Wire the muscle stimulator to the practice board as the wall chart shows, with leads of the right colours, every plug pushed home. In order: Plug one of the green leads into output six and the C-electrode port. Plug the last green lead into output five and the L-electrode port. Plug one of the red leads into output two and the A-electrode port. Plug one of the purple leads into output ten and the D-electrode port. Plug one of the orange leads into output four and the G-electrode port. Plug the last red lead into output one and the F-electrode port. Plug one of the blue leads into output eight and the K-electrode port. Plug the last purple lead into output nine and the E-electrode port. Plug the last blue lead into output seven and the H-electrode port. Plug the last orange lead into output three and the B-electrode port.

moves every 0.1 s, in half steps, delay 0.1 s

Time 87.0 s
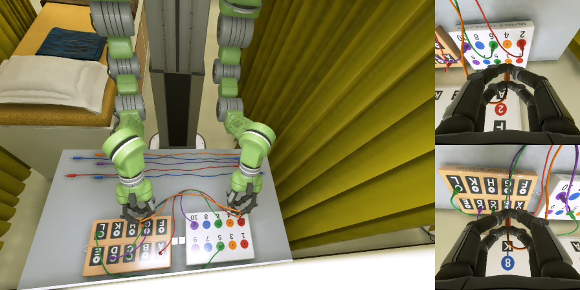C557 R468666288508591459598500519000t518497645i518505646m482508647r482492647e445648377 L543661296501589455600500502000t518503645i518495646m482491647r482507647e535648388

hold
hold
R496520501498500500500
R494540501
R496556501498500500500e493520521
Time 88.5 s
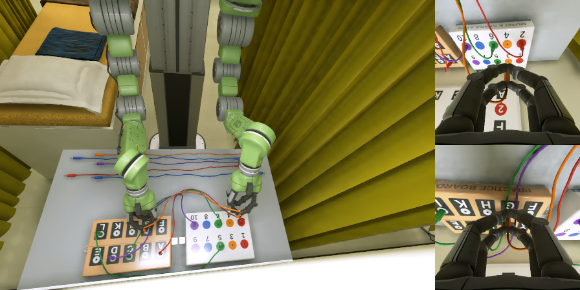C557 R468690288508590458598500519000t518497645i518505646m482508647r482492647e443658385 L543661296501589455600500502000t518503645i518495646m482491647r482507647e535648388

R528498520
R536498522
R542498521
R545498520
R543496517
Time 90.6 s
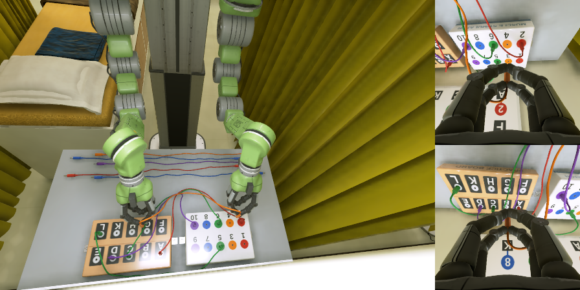C557 R468666287508590458598500519000t518497645i518505646m482508647r482492647e445648378 L543661296501589455600500502000t518503645i518495646m482491647r482507647e535648388

R516532499 L498508502502500500500
R514548501 L500510502
R506558501 L500510502502500502500
R499562504 L498510502502502502500
R497558503 L498514502502502500500
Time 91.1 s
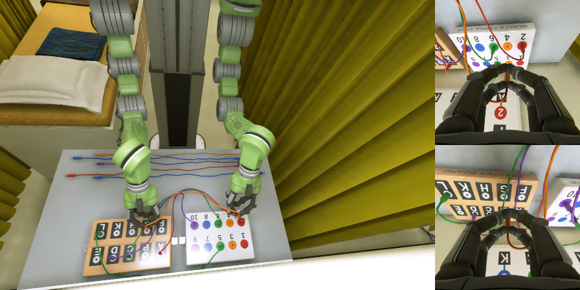C557 R471677287508590458598500519000t518497645i518505646m482508647r482492647e445652380 L543663296500590456600501502000t518503645i518495646m482491647r482507647e535648389

R498550502 L500532502
R498540502 L500552502
R499526504 L500562502
R497516503 L500560502
R491508504 L499550504
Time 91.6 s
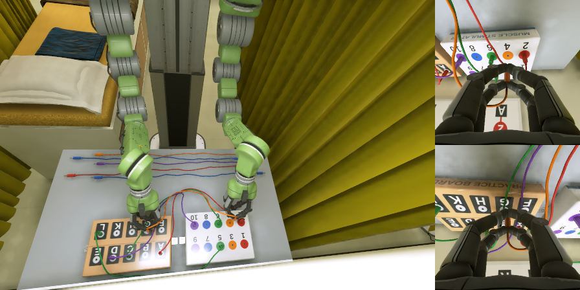C557 R470688287508590458598500519000t518497645i518505646m482508647r482492647e444657383 L543675296500590457600501501000t518503645i518495646m482491647r482507647e535653391

R484502507 L499538504
R486500507 L500524502
L500516502
R498502502 L500510502
R500504500 L500510502
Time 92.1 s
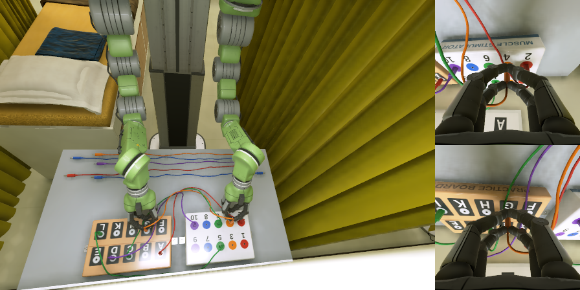C557 R468689288508590458598500519000t518497645i518505646m482508647r482492647e443658384 L543684296500590457600501501000t518503645i518495646m482491647r482507647e535657394

R500506502 L500508502
R500506502 L500508502
R500504502
hold
hold
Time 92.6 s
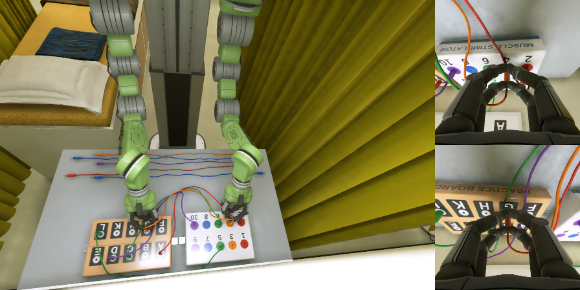C557 R468691288508590458598500519000t518497645i518505646m482508647r482492647e443659384 L543685296500590457600500501000t518503645i518495646m482491647r482507647e535658394

R500510500 L498510502
R500516500 L498516502
R500520502 L500520502502500500500
R500522500 L500526502
R498526500 L498526500
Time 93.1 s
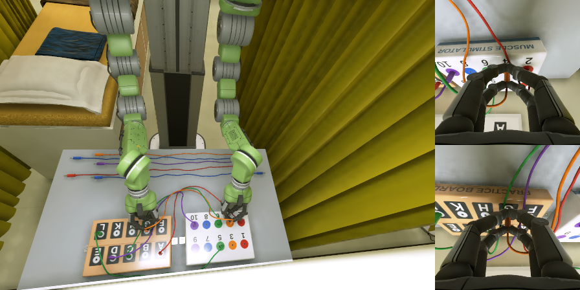C557 R468692288508590457598500519000t518497645i518505646m482508647r482492647e443659385 L543687296501590456600500501000t518503645i518495646m482491647r482507647e534658395

R498532500 L498532500
R498532498 L498538498
R498536498 L500538498
R498538498 L498536498
hold
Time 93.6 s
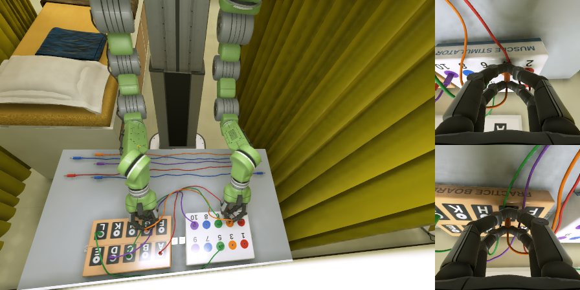C557 R468693288509589455598500519000t518497645i518505646m482508646r482492647e442660385 L543688296501589454600500501000t518503645i518495646m482491646r482507647e534659395

hold
R498526498t500531476i500455460m500452458r500548458 L498524498t500467475i500546458m500547459r500453458
R500514498t500517488i500471480m500468479r500531479 L498514500t500482488i500530480m500531480r500469479
R500508500t500498499i500496497m500494496r500506496 L498506500t500501498i500504496m500507496r500494496
R498500500t500491502i500507501m500504500r500495500 L498498502t500509501i500493500m500496500r500505500
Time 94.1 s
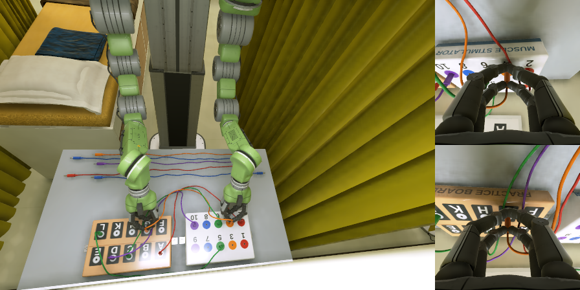C557 R468693288508589456598500519000t518496645i518505646m482508646r482492647e443660386 L543688296500589455600500501000t518504645i518495646m482492646r482508646e534659395

R497496503m500505500r500495500 L499494504m500495500r500506500
R498488508m500505501r500494501 L498488508m500495501r500506501
R496476518t500497501m500504501r500497501 L498476518i500497501
R495464525m500501500r500499500 L499464524m500500501r500504501
R494448529502498502500m500499500r500501500 L500454529502502498500m500501500
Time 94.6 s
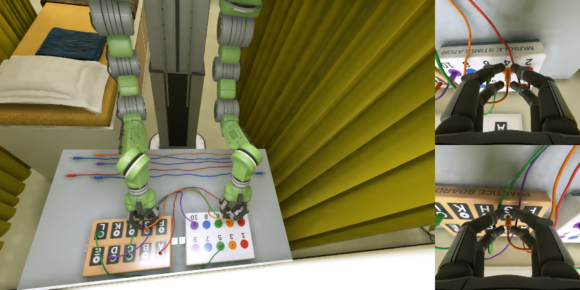C557 R467690290508590458598500519008t518487647i518512647m482514647r482486647e442660386 L543685298500590457600500501008t518512646i518488646m482487647r482513647e534659396

R491438533505494505500t500501500 L502448529505506495500m500501500r500499500
R480432537513486515500 L503442533515514487500
R465432542519476527500 L504438538525522479500
R450450543524470534500 L503452542530528474500
R440476540527468536500t500499500 L505476546533532470500
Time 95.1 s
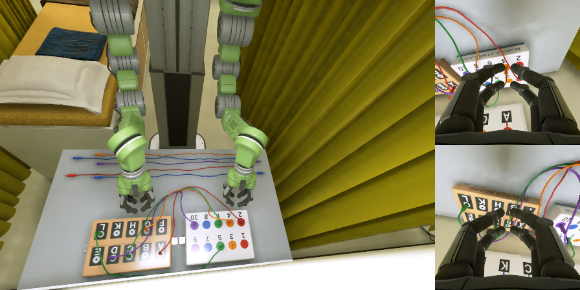C557 R461674300500594467594511532008t518488647i518512647m482512646r482487647e443653386 L544671307506595468599490488009t518512646i518488647m482487647r482513647e534651394

R432494541527466536500 L505494552535534471500
R428504540527466538500 L506506557535532471500
R428508540527466538500 L508512557535532469500
R432510539527466538500 L506516557535532469500
R432512539527466538500 L506518557533532470500
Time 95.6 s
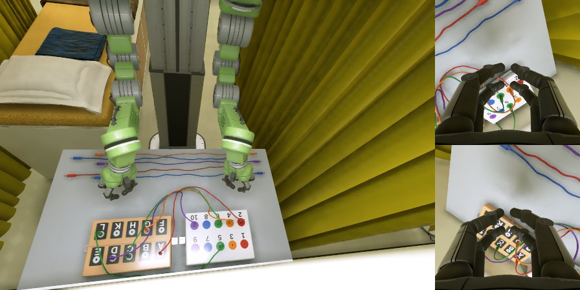C557 R443674310474596486572529563009t518487647i518512647m482512646r482488647e441642388 L547671322527596493584473454009t518512646i518488647m482487647r482513647e530640397

R432514539527466538500 L506518557533532470500
R432514539525466538500 L505516554533532470500
R432514539525466538500 L505518554533532470500e486504526
R434514539527466538500e493512533 L504520556533532470500e488516528
R436514540527466538500e493526535 L502520556533532470500e489522530
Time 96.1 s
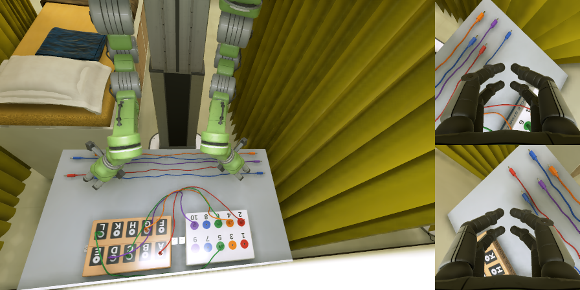C557 R426677319449586494541530586009t518487647i518512647m482512646r482488647e439640396 L549675335550586508560471426009t518512646i518488647m482487647r482513647e526637405

R438516540525466536500e495518522 L502520556533532470500e491524535
R438516540525468536500 L503520554533530470500e494524538
R436518540523466538500 L503524554533530470500
R436524540523466538500 L501532551533530472500
R438538534522472533500 L501544543530528476500
